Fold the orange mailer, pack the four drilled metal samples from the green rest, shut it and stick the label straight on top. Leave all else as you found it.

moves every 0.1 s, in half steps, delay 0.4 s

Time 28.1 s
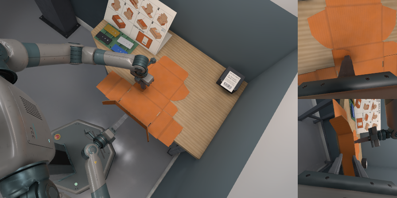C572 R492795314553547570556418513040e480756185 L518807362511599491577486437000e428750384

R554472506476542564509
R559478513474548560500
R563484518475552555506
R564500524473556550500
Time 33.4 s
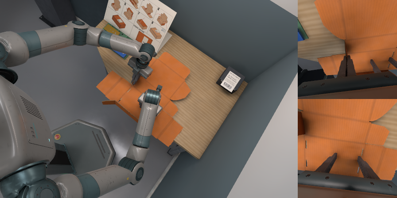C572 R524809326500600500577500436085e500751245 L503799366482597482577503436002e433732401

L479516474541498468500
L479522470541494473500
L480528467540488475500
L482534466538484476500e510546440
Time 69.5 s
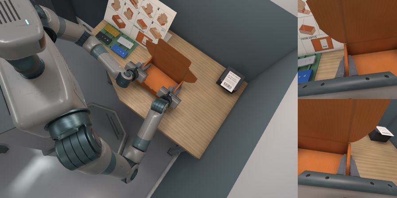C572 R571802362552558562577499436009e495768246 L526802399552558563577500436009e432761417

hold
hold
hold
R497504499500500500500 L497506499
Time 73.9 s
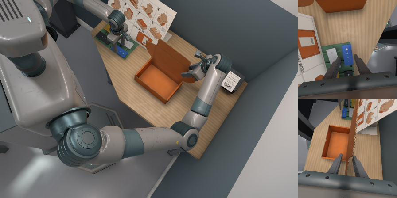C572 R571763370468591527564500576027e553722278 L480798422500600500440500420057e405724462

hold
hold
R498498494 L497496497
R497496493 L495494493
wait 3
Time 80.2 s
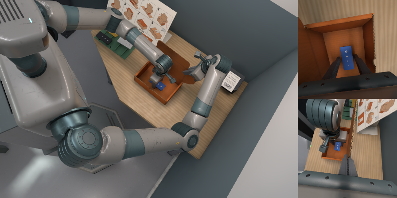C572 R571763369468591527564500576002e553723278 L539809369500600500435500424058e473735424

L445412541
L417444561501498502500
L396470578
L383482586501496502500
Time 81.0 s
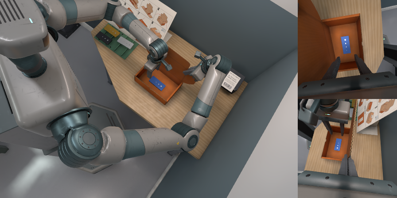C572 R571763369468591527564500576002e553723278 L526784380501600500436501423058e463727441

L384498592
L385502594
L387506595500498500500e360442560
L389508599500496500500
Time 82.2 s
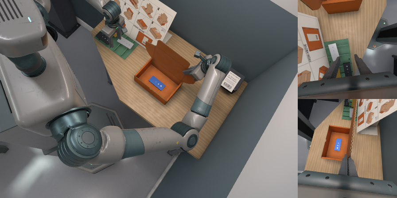C572 R570763369468591527564500577002e553722278 L473785426500600500439500421058e402706470

L478560515
hold
hold
hold
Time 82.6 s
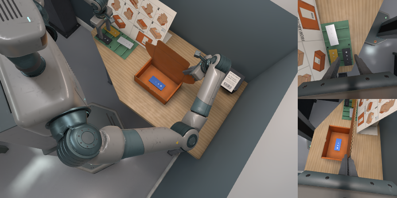C572 R570763369468591527564500576002e553722278 L457792441500600499441500420058e383694471

hold
L500514500
L500532500
L500546500
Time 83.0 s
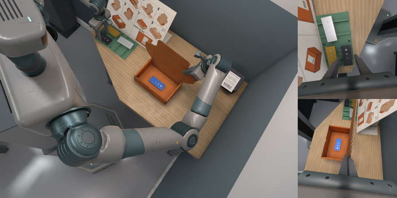C572 R571763369467591527564501577002e553722278 L455798443500600499441499420058e383695471

L500548500
L499534498
L499518498502502499500
hold
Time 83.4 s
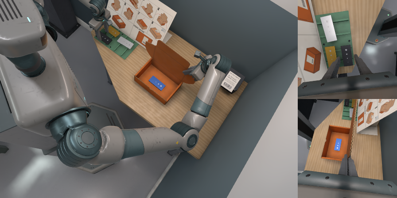C572 R570763369468591527564500576002e553722278 L455800443500600499441500420058e383696471

hold
hold
L501498497500500500460
L501498497500500500460
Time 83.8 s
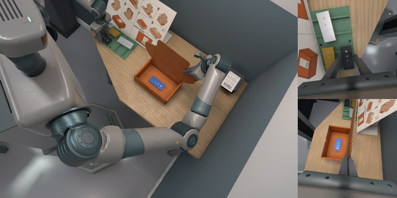C572 R570763369468591527564500577002e553722278 L455806443500600499440500420058e384700470

L499496498500500500460
L499496498500500500490
L499490498500500500490
L501452497500500500490
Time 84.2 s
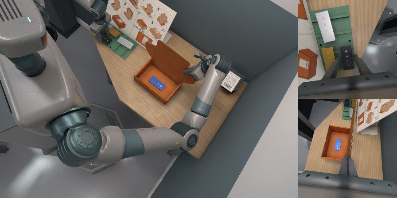C572 R570763369468591527564500576002e553722278 L455807443500600500440500420044e384700470

L507412491
L527398472
L550410448
L575436423e579544503
L592456407500502500500e611566497
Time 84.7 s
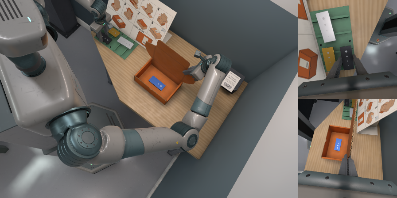C572 R570763369468591527564501577002e553722278 L456803443500600500440500420044e383697470

L602468399e627580488
L605472397500504500500e638582479
L605472396e643578471
L605472396e649568464
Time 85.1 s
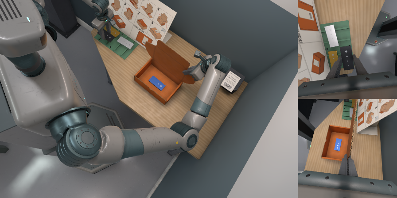C572 R570763369468591527565500576002e553722278 L462791437500600500440500420044e388698471

L605474396500502500500
L607476397
L608480398502504499500
L611484401
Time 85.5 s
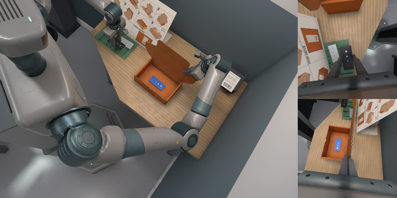C572 R571763369468591527564501577002e553722278 L479786421500600500439500421044e409711469

L614486403501504497500
L615490404
L615492404499504498500
L615494406
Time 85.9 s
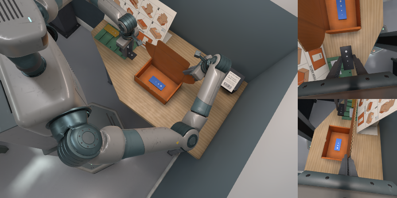C572 R570763369468591527564501576002e553722278 L496783404499600500438499421044e433721461

L615496406
L612500410499502498500
L594518423
L569540442
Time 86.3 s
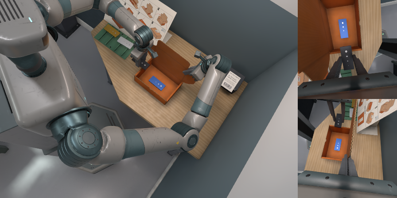C572 R571763369468591527564500576002e553723278 L517782387500600500436500423044e461726444

L540572467
L517594484
L503600497
L496592501
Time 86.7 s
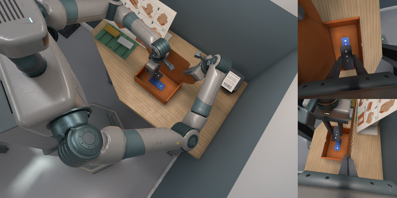C572 R571763369468591527565500576002e553723278 L533783374499600500436499424044e473726433

L496570501
L494548500
L496524501
hold
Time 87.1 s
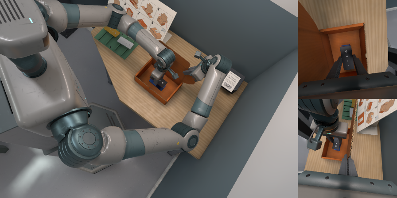C572 R571763369468591527564500576002e553723278 L539798369500600500435500424044e474733425

hold
hold
L497498499
hold
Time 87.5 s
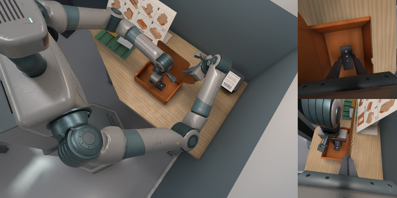C572 R571763369468591527564500576002e553723278 L539806369500600500435500424044e473735424

L497500499500502500514
hold
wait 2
L498474501
L498428501
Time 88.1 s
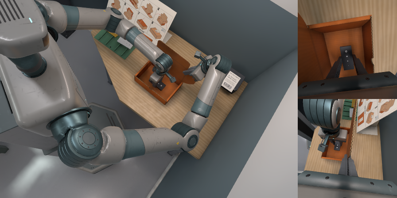C572 R571763369468591527564500576002e553723278 L539807369500600500435500424044e473735424

L493392505e521456526
L483380511500498500500
L459398527
L431430549501496502500
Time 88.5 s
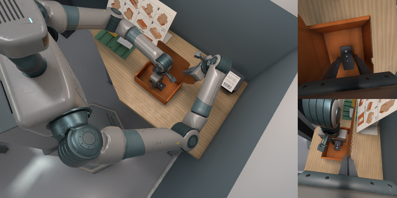C572 R571763369468591527564500576002e553723278 L539803370500600500435500424058e473734425

L407458570501496502500
L391478583501494502500
L384486587501494502500
L382488588501494502500
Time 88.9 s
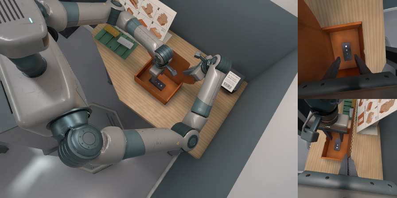C572 R571763369468591527564500576002e553723278 L535787372501600500435500424058e474728430

L388490590501494502500
L394494594501494502500
L405498601500494500500
L414504608499492503500
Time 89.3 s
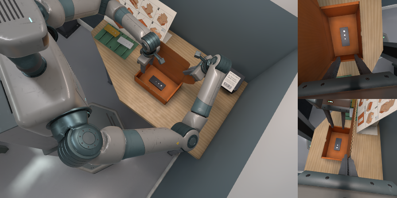C572 R571763369468591527564500576002e553723278 L519783385501600500438501422058e461727443

L428510617498492501500
L440514625501492502500
L451518630500492500500
L458522631500492500500
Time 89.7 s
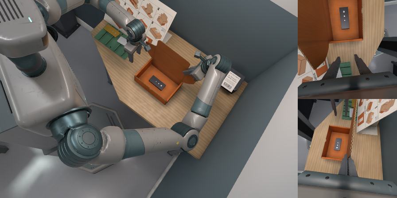C572 R571763369468591527564500576002e553722278 L501783404501600500441500419058e436722459

L466540613500492500500
L474568581
L484576545
L493554520
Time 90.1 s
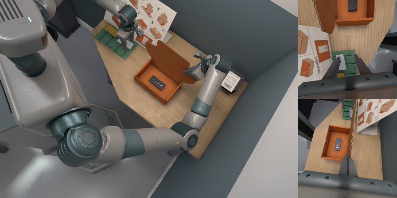C572 R571763369468591527564500577002e553722278 L493785422500600499444500417058e422716465

hold
hold
L499500496502500499500
hold
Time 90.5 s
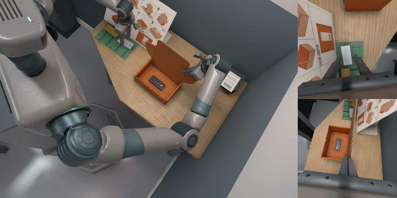C572 R570763369468591527564500577002e553722278 L489796435500600499447499415058e412713467

hold
hold
L499514498
L499530498500502500500
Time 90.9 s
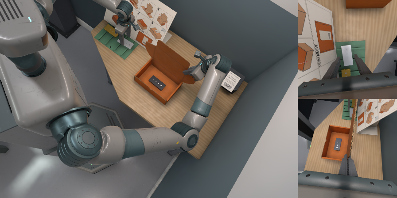C572 R571763369468591527564500577002e553722278 L489798436500600500447500415058e411714467

L497546499e510516492
L497548499500502500500
L499534496
hold
hold
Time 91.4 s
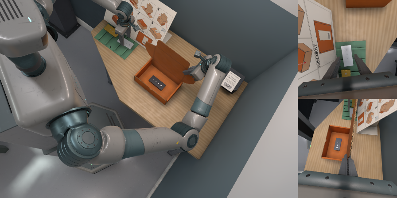C572 R570763369468591527564500577002e553722278 L489800436500600500446500416058e411715466

hold
hold
L499498498502500499460
L499498498500500500460
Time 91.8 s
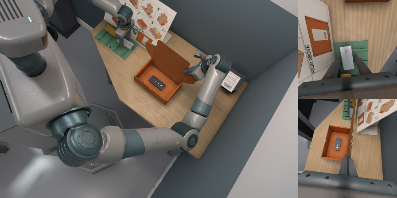C572 R571763369468591527564500577002e553723278 L489806436500600500446499416058e412717465

L499498498500500500460
L499498498500500500490
L499474498500500500490
L500432496500500500490
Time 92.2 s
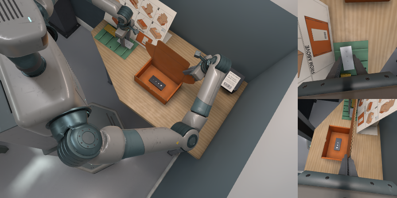C572 R570763369468591527564500577002e553723278 L489806436500600500446500416043e412717465

L506400478502502499500
L511398448500504500500
L520416415500506500500
L528438387500506500500
L537452373501506502500
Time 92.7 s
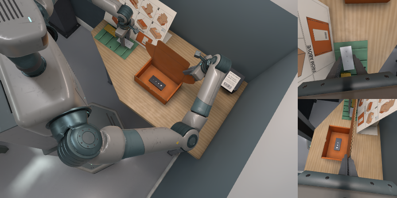C572 R571763369468591527564500577002e553723278 L489803436500600500446500416043e412716466

L544462368501506502500
L554466373500508500500
L564472380
L577480385500506500500e629530440
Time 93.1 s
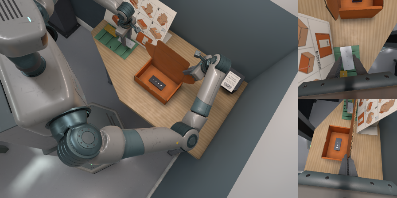C572 R570763369468591527564500577002e553722278 L492789425501600500444500417043e418715466

L591486393500506500500
L602490399500506500500
L608494405499506498500
L612494408499506498500
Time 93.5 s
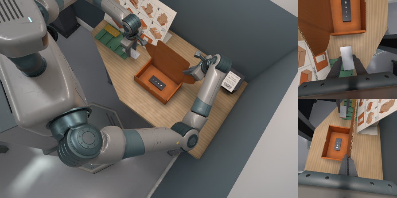C572 R571763369468591527564500577002e553723278 L502783402500600500440500420043e441723456

L612496408499506498500
L606504414
L592520424499504498500
L566546445
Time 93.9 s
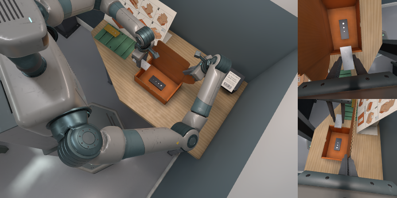C572 R571763369468591527564500576002e553723278 L516782388499600500438500422043e457726447

L537576470
L514594488
L502594499
L496580501
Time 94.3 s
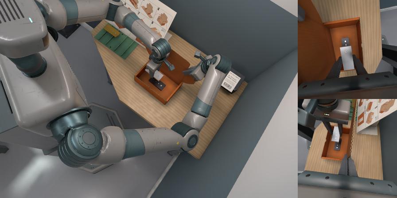C572 R571763369468591527565500576002e553723278 L534783373499600500436499423043e474726432

L496558501
L496536500
hold
L498504501
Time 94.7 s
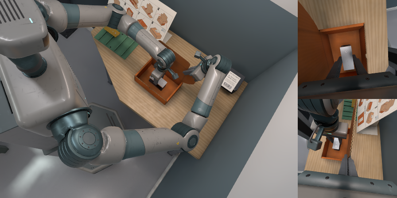C572 R571763369468591527565500576002e553723278 L539796369499600500435499424043e475731426

hold
hold
L497500499500500500515
hold
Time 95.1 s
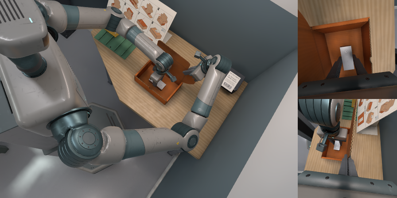C572 R571763369468591527565500576002e553723278 L539804369500600500435500424043e473734424

hold
hold
L498474501
L498428501
L490396506
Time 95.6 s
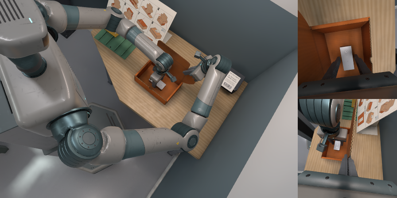C572 R571763369468591527565500576002e553723278 L539804369500600500435500424058e473734424

L475388519
L448412536e480466558
L421440560
L397468576
L383482586501498502500
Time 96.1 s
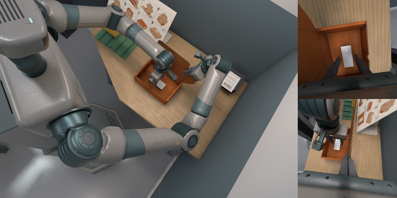C572 R571763369468591527565500576002e553723278 L539796370500600500435500424058e475731426

L381488589
L381490591
L385492594
L388494597
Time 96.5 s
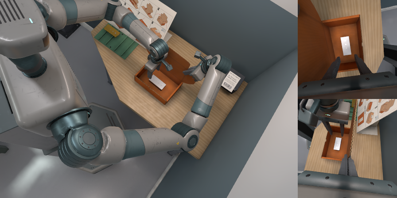C572 R571763369468591527565500576002e553723278 L529784378501600500435500424058e468727437

L396496602501498502500
L402500606
L409504612
L416508618
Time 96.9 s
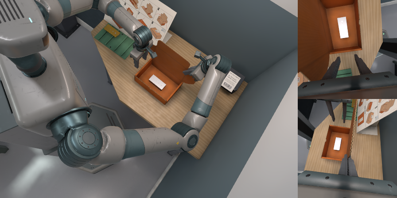C572 R571763369468591527564500576002e553723278 L508783395501600500436501423058e444724455

L422510622500498500500
L424510623
L424510623500498500500
L425510625
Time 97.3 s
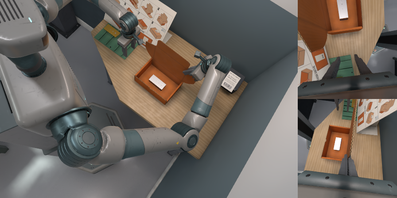C572 R571763369468591527564500576002e553723278 L494783410500600500437500423058e428718463

L424512623
L426514622
L437532605500498500500
L455562576
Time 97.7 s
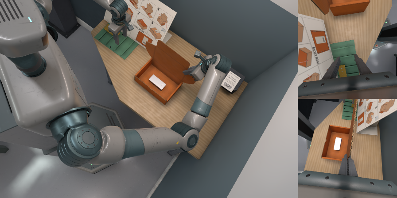C572 R571763369468591527564500577002e553723278 L480785433500600500437500422058e402705471

L473572541
L488552518
L495524504
hold
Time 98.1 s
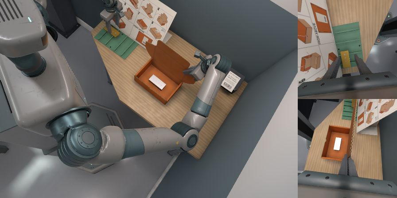C572 R570763369468591527564500577002e553723278 L469789453500600499438499422058e390697472

hold
hold
hold
L499514498
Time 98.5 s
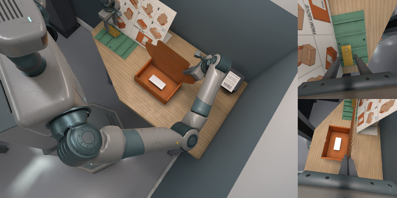C572 R571763369468591527564500577002e553723278 L467798457500600499438499422058e389699471

L499532498e514514498
L497546499
L497546499
L497534497
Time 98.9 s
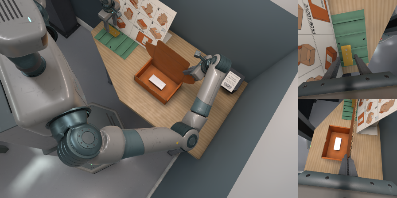C572 R570763369468591527564500576002e553723278 L467798457500600500438500422058e389699471

hold
hold
L499498498
hold
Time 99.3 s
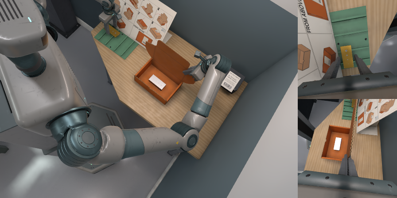C572 R571763369468591527564500577002e553723278 L467804457500600499438499422058e391701471

L499496498502500499460
L499496498502500499460
L499498496500500500460
L499498496500500500490
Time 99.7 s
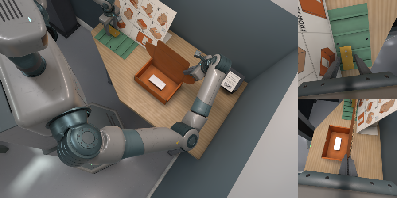C572 R570763369468591527564500576002e553723278 L467807457500600500438500422058e391702471

L500474496500500500490
L501432493500500500490
L511402480
L524400454
